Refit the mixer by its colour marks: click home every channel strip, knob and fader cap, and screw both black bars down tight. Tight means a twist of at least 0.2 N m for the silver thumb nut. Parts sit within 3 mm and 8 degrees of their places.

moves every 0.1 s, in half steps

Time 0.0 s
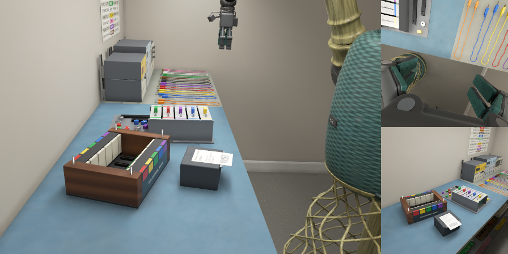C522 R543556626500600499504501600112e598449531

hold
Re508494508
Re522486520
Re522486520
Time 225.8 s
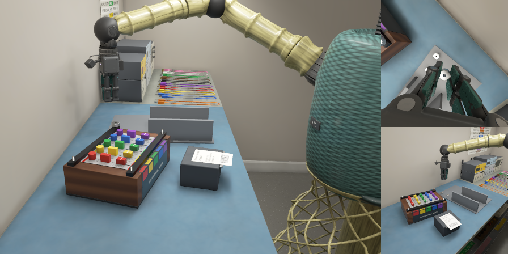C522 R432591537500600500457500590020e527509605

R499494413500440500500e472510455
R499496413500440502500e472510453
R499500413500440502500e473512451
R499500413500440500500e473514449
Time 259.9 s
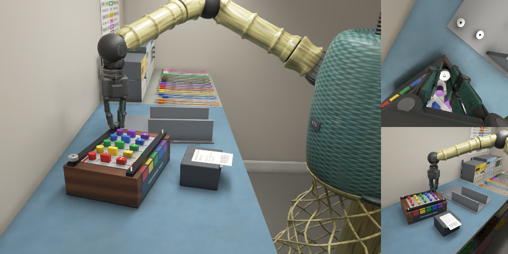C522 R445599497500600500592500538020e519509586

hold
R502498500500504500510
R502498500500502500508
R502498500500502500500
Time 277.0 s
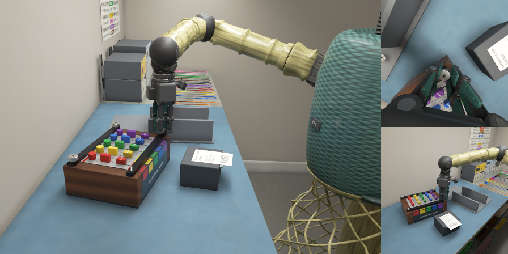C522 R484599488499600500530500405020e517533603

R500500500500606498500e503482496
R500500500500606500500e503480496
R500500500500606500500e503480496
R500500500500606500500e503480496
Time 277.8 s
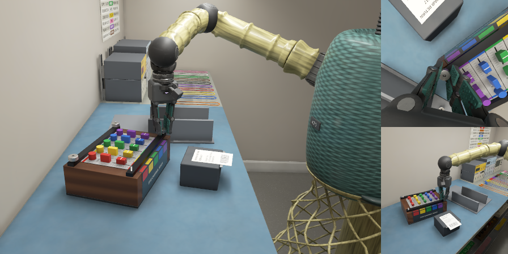C522 R484599488500600500404500471020e519524601

R500500500500604500500
R500500500500606500500e507476495
R500500500500606500500
R500500500500606500500e507474493
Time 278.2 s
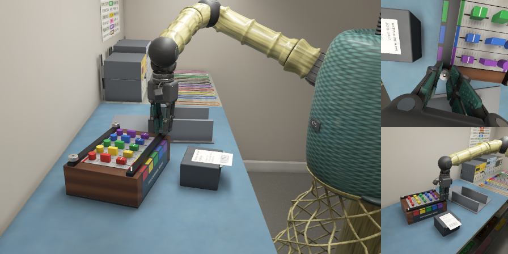C522 R484599488500600500412500548020e521518600

R500500500500606498500
R500500500500606498500e509472493
R500500500500606498500e509474493
R500500500500606498500e509472491
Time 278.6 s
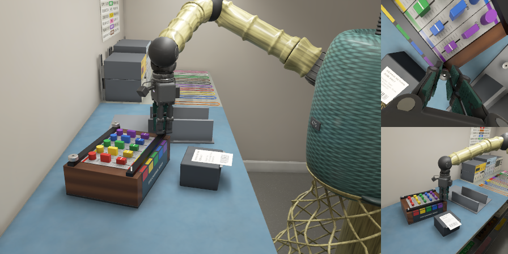C522 R484599488500600500472500596020e523512598

R500500500500604500500e511468489
R500500500500606500500
R500500500500606500500e512462484
R500500500500606500500
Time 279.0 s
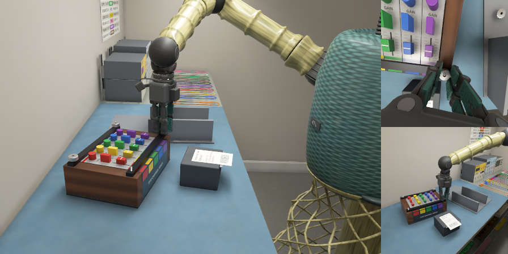C522 R484599488500600500548500588020e525504595

R500500500498606500500e514464482
R500500500498606500500e516464482
R500500500498606500500e517462480
R500498500500606500500
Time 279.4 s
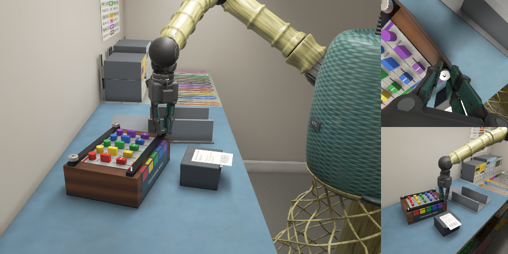C522 R484599488500600500596500526020e528496590

R500498500500598500500e519458473
R500498500500562500500
hold
hold
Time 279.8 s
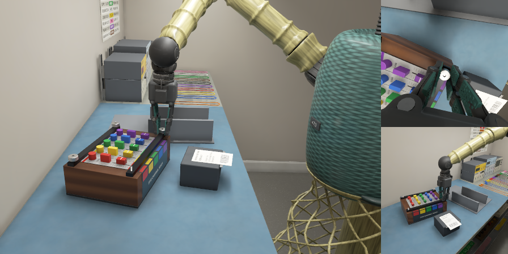C522 R484599488500600500599500490020e531490586

hold
R500498500500456500510e490520515
R500498500500412500508e484540528
R500498500500394500500e482546531
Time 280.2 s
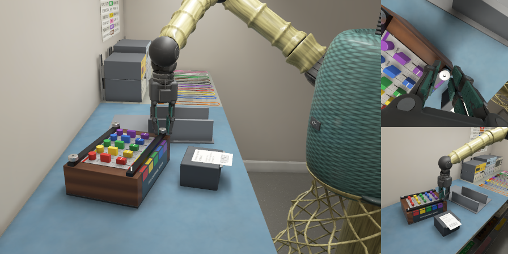C522 R484599488500600500595500530028e529494589

R502502500500394500500e481546527
R500500498500394500500e483542524
R502502498500394500500e484542520
R500500500500394500500e486540518
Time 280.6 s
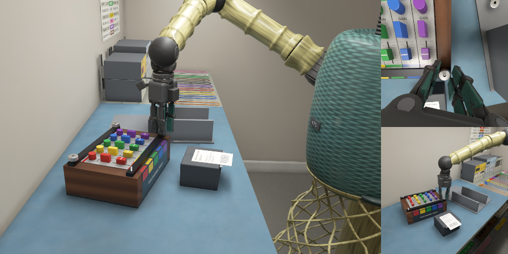C522 R484599488500600499545501589028e526503595

R500500500500396500500e486538516
R500500498500396502500e486536514
R502500498500396502500e487534512
R502500500500392500500
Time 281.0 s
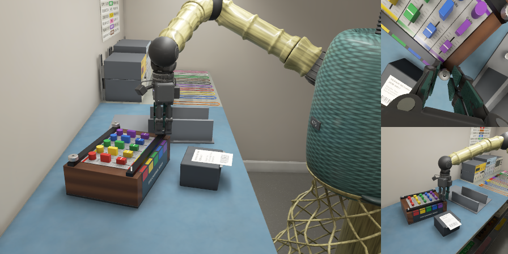C522 R484599488500600500469501595028e523511598

R500500500502392500500e491530511
R500500498500394502500e489536509
R500502500500396500500
R500500500500394500500e493526509
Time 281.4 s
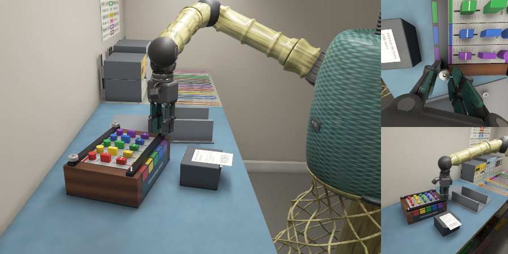C522 R484599488501600500411501545028e521517600

R502500500500394502500e491532505
R502500498500394502500
R500500500500394500500e493526505
R500500500500394500500e493528505
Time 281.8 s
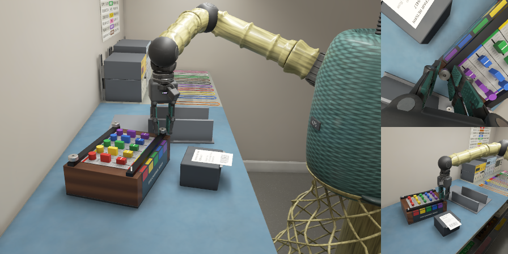C522 R484599488500600500403500477028e519523601

R500500500500396500500e492528503
R500500500500394502500
R500500498500394502500e494522501
R502500498500394500500
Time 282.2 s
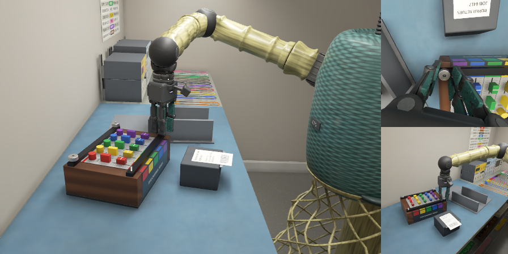C522 R484599488500600500448500415028e518528602

R500500500500394500500e494526503
R500500500500394502500
R502500500500396502500e496520503
R502498500500396500500e497520504
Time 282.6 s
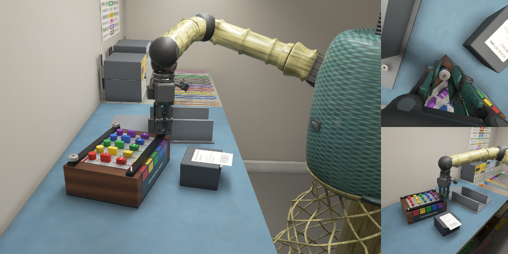C522 R484599488499600500533500405028e517533603

R500500498500394500500e494524501
R500502498500394500500
R500500500500402502500e498514500
R502498500500438502500
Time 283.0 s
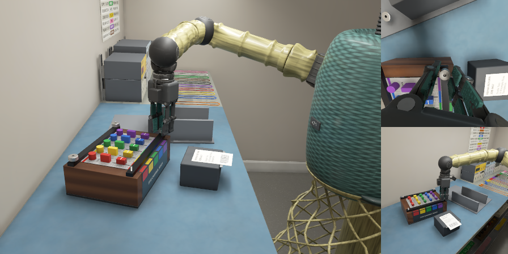C522 R484599488499600500587500451028e517537604

R502500500500478500500
hold
hold
R500500500500544500472e500496498
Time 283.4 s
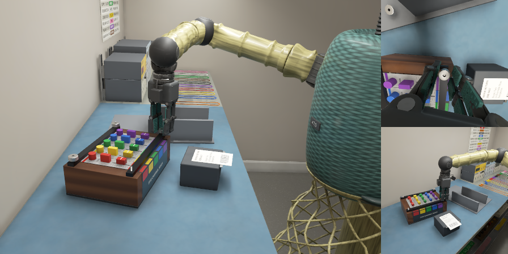C522 R484599488500600500588500452028e517537604

R500500500500588500500e502486498
R500500498500604500500e501484496
R500500498500604500500
R500500498500604498500e503480496
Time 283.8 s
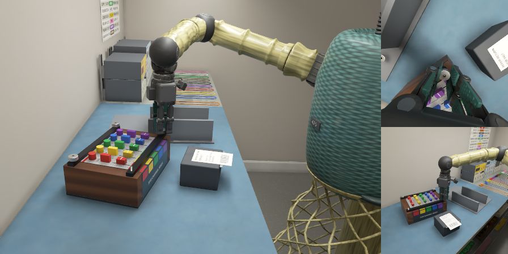C522 R484599488499600500530500405020e517534603

R500500500500606498500e503482496
R500500500500608500500e504484497
R500500500500606500500
R500500500500606500500e503480496
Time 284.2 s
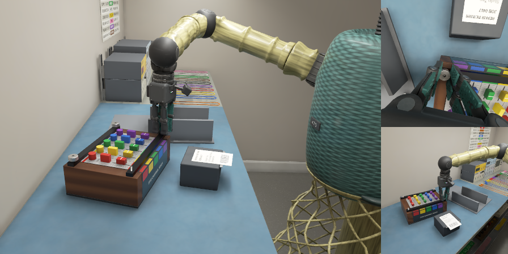C522 R484599488500600500453500412020e518529602

R500500500500606500500
R500500500500606498500e505478495
R500500500500606498500e506480497
R500500500500604500500e505478495
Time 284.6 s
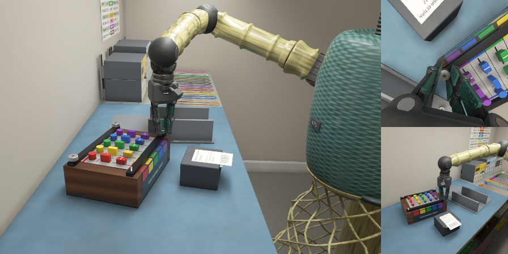C522 R484599488500600500404500472020e519525601

R500500500500604500500e505478495
R500500500500606500500
R500500500500606500500e507474493
R500500500500606498500
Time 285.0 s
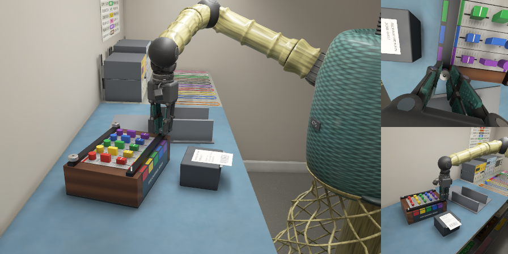C522 R484599488500600500408500539020e520519600

R500500500498606498500e507474493
R500500500500606500500e507474495
R500500500500606500500
R500500500500606500500e511470491
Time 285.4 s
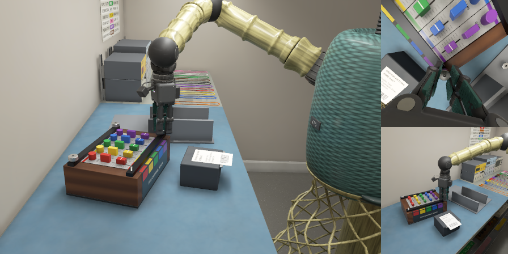C522 R484599488500600500472500596020e522512598

R500500500500606500500
R500500500498606500500e511468489
R500500500498606500500
R500500500498606500500e512466486
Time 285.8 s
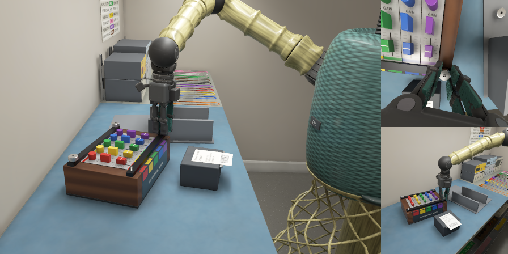C522 R484599488500600500549500587020e525505595

R500500500498606500500
R500500498498606500500e516464482
R500500498500606500500
R500500498500604500500e517460476
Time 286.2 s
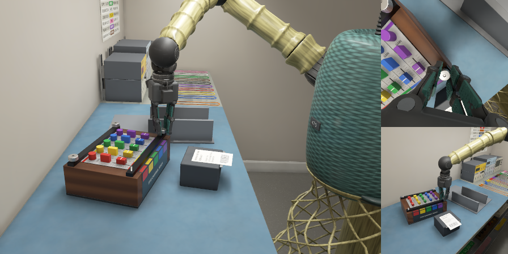C522 R484599488500600500596500527020e528497590

R500500500500598500500
R500498500500562500500
R500498500500524500500e503492496
hold
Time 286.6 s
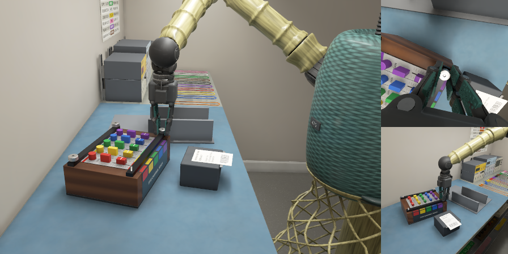C522 R484599488500600500599500489020e530491587

hold
R500498498500498500510
R500498498500498500508
hold
hold
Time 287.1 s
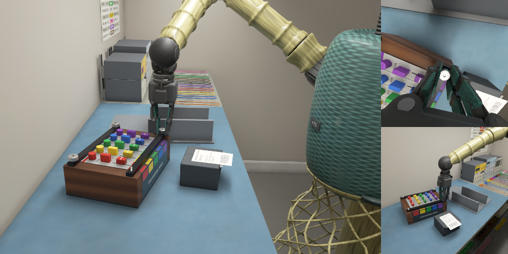C522 R484599488500600500599500490020e530491587

hold
hold
R500500500
hold
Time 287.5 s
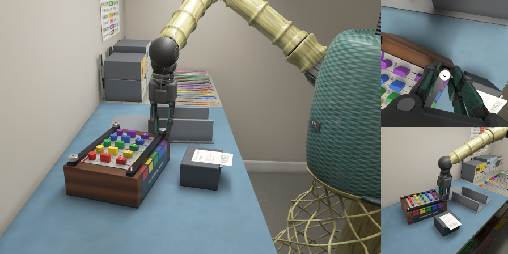C522 R484599488500600500599500490028e530491587

R500496500
R500468500
R499442504500494500500e518484516
R488442520500472500500e513500535
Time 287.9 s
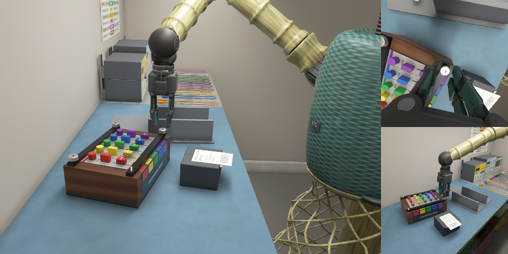C522 R484593488500600500600500492028e532489588

R475460538500448500500e504520546
R464482547500438500500e498534549
R466498547502436500500e494538545
R467504545502434500500e493540541
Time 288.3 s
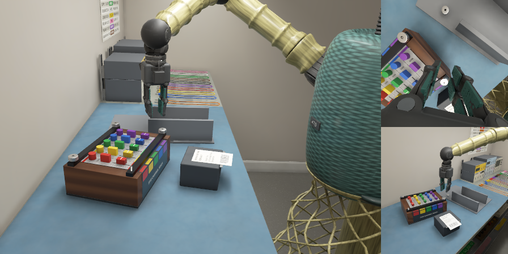C522 R477588497500600500594500534028e532495599

R467504543500436502500e495538539
R467506545500436500500e497538539
R468506547500436500500e496536535
R468510547502436500500e498536533
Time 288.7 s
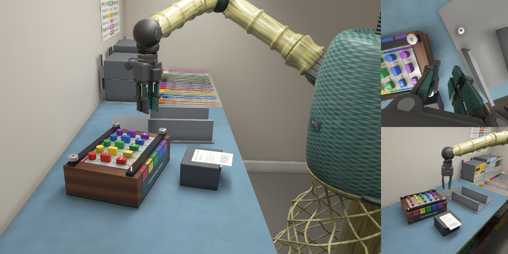C522 R469589508500600499563500577028e532504607

R467512545502436502500e498536531
R467516545500436502500e498538531
R467518545500434502500e498536529
R467524545502434500500e497536525
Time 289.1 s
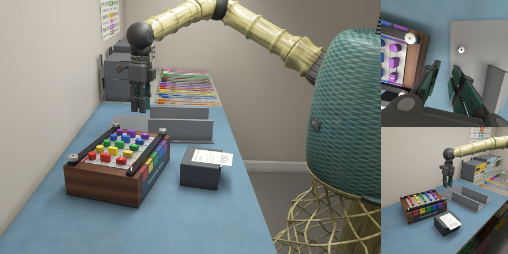C522 R462592518500600500519500598028e531512614

R467528545502436500500e497536523
R467538545500436500500e497540523
R467550545500436502500e497544523
R469570542500442502500e492550519
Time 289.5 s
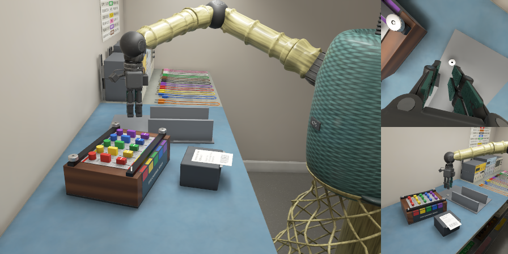C522 R456600527500600500478500597028e530521619

R476582533500450502500e490548513
R486578520500468500500e491538507
R495560509500486500500e492526501
R498532502e494516499
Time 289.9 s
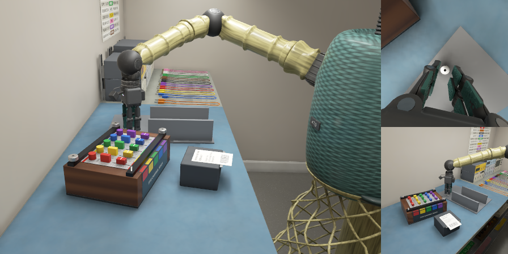C522 R452616532501600499454501589028e528529620

Re498506500
R502498498500500502500
hold
R500502500
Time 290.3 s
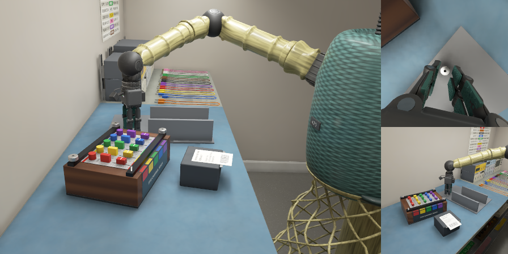C522 R452617532500600500454500589028e528530621

R500510500
R500520500
R500526500
R500524500
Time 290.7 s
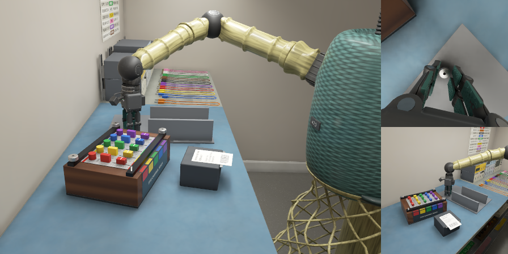C522 R452622532500600500454500589028e528531620

R502514500
hold
hold
hold
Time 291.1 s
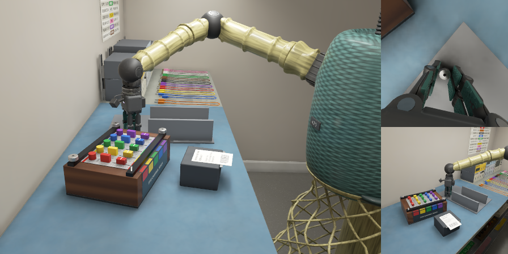C522 R452623532500600500454500589028e527532620

R500500498500500500471
hold
hold
R500498500
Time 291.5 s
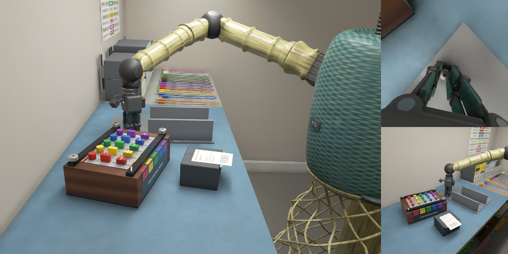C522 R452623532500600500454500589020e527532620

R500494500
R501468496502498500500e504492501
R503440490502492500500e506480499
R505416473500480500500e505468491
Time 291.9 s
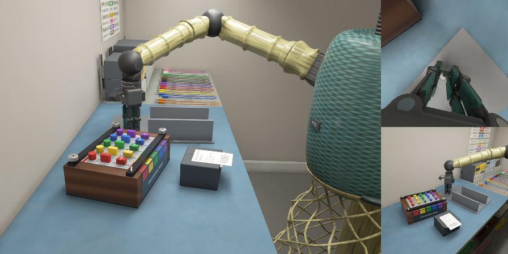C522 R452617531500600500451500587020e528530620

R508408457500468500500e499462480
R510416438502454500500e490468467
R512432426502444500500e482476458
R512450420500438500500e478484454
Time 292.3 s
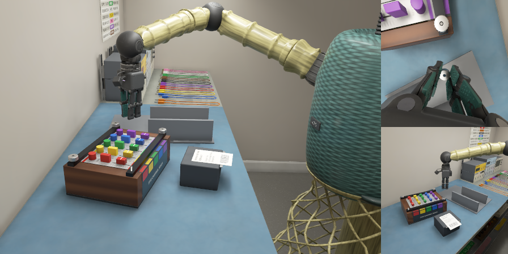C522 R454598517500600501422499563020e526523614

R514460420500436500500e478488452
R514470422500438500500e475492451
R514478420500438500500e475498451
R512484420500438500500e475498447
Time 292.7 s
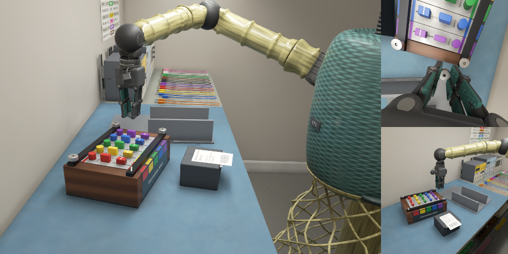C522 R457592500500600500402500520020e521521603

R512490420500438500500e475504447
R514492420500436500500e475506447
R514494420500436500500e475510445
R514496422500438500500
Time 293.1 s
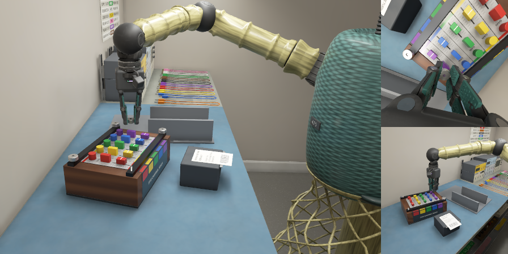C522 R460590483500600501404500473020e515522591

R514500420500438500500
R514500420498436500500e478512440
R514498420498436500500e478518440
R514500420500436500500e482514438
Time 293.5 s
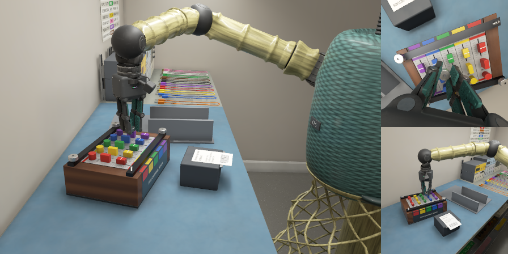C522 R463590466500600500427501432020e511524577

R514500420500438502500e484512436
R514500420500438502500e486512435
R514500422500438500500e487512435
R514500422500438500500e487516431
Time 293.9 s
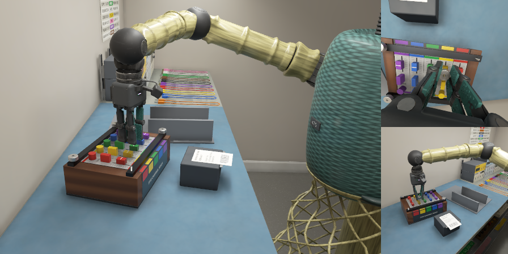C522 R466590448500600501466501406020e507527563

R514500420500436500500e491514433
R514504422500438500500e493514432
R513510428498442500500e494518436
R509518442498454502500e494522450
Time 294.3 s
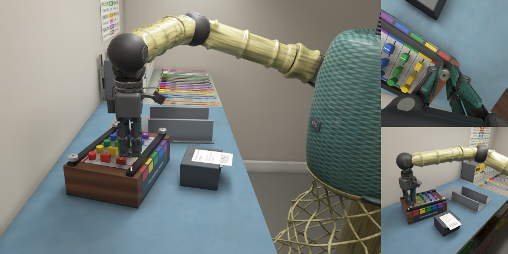C522 R468592432500600501510501400020e506530548

R507522461500470502500
R504514481500484500500
hold
R500500500
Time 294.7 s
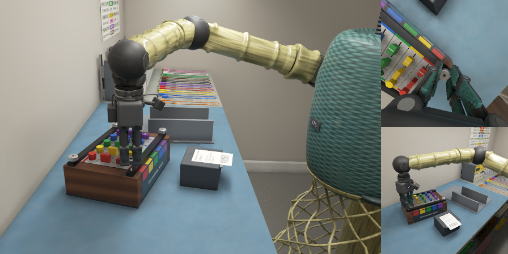C522 R469594429500600501520501402020e505533543

hold
hold
R502502500
R502504502500498500500
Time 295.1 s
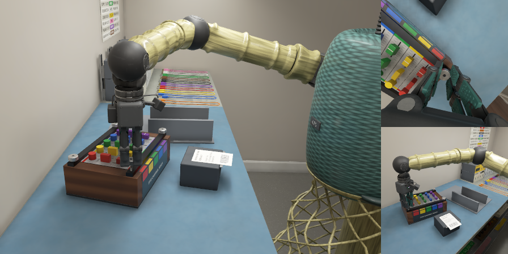C522 R469595428500600501520501402020e505533543

R500506500500484500500
R500508500500470500500
R500508500500464500500e496516501
R500506500500462500500
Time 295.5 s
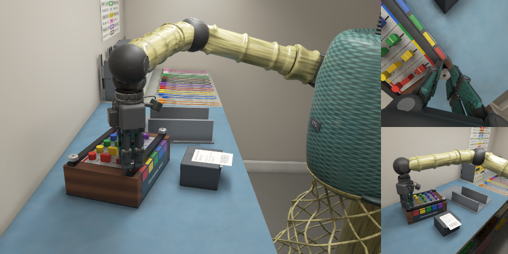C522 R469596429500600501537501407020e505534543

R500508500500460500500
R500508500500462500500
R502508500500462500500e496516501
R500506500500464500500
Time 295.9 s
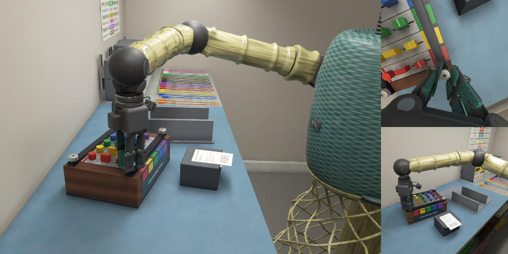C522 R469598429500600500563500422020e504537544

R500504500500478500500
hold
hold
R500500500500542500500e502492500
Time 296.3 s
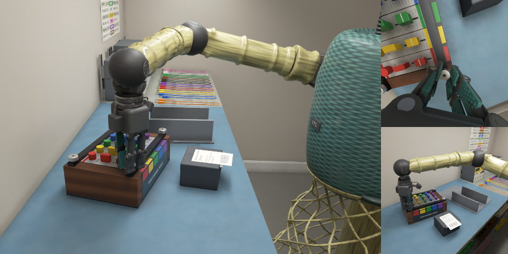C522 R469598429500600500567500426020e504538544

R500500500500586500500e504484499
R500500500500604500500e504484499
R500500500500604500500
R500500500500606500500e504484497
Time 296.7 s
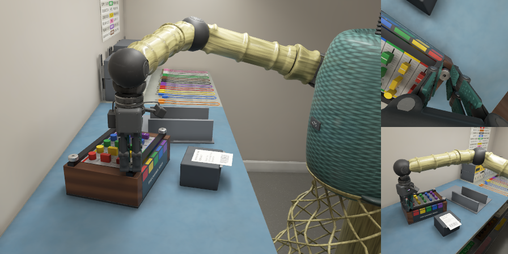C522 R469598429500600501498501400020e505534543

R500502500500606500500
R500502500498604500500e504482499
R500502500498604500500
R500502500498606500500e506478497
